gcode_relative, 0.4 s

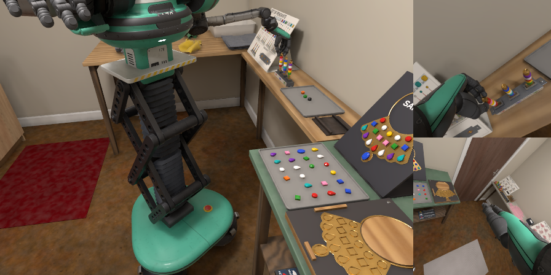R 342 -377 1263, 0 0 -100, 100 0 0, 30, tips 55 104 74, 27 143 97, 5 153 102, -18 145 97, -40 123 85. L 58 724 919, 0 0 -100, -61 -79 0, 8, tips 14 -34 125, 21 -61 125, 4 -53 125, -13 -51 122, -27 -53 110. Base. Camera 799 -507 1334, -62 57 -55, 70 72 -4

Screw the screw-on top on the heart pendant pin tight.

T1 G91 G1 X0.0 Y0.0 Z0.0 A0.0 B0.0 C0.0 S29.4
T2 G91 G1 X-0.1 Y0.1 Z-0.3 A0.0 B0.0 C-5.4 S0.0
T2 M100 (thumb) 1.5 -14.1 -4.0
T2 M100 (index) -0.9 8.4 -2.0
T2 M100 (middle) 0.0 -0.4 -1.1
T2 M100 (ring) 0.0 -1.0 -0.5
T2 M100 (little) -0.1 -0.1 -1.0
